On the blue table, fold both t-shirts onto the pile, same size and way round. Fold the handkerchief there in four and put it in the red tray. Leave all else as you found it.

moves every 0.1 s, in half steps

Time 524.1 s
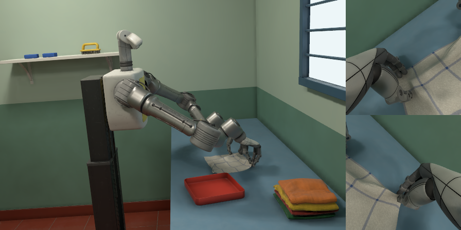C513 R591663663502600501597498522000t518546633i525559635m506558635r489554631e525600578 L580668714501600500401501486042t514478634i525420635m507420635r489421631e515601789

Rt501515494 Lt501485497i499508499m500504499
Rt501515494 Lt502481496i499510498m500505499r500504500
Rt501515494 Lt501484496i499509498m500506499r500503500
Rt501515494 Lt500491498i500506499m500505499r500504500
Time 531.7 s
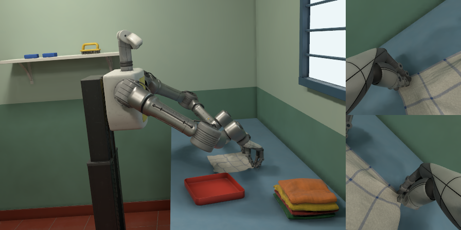C513 R594668662500600500597500522000t518546633i525559635m506558635r489554631e525601580 L592668718500600500401500486000t518450635i527444636m506447634r489449632e517599787

Rt501515494 Lt502482493
Rt501515494 Lt502482493
Rt501515494 Lt502482493
Rt501515494 Lt502482493
Rt501515494 Lt502482493
Rt501512495i499492497m500497499r500502500 L500498500t501485494i496510496m500502499r500498500
R500496498t499500499i500501499m500505500r500509501 L500494500t499500498i498500499m501493501r500491500
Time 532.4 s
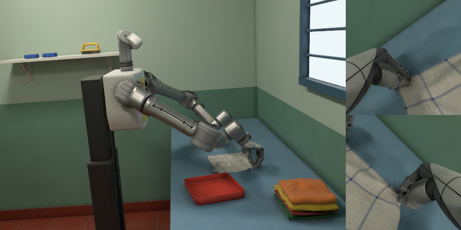C513 R594668662500600500598500522000t518546633i525559635m506558635r489554631e525601580 L593668718500600500401500486000t518450635i527443636m506447635r489448631e518599787

Rt497487501i500510500m500512501r500518501 L498490500t497516500i499489500m501487501r500478502
R500494500t497482501i500514500m500515501r500514500 L496488500t497518500i499487499m501482501r500483500
R500494500t497482501i500513501r500509499 L498488500t497519500i499487499m500485500r500491499
R500494500t498491500i500506500r500506499 L498486498i499491500m500491500r500495499
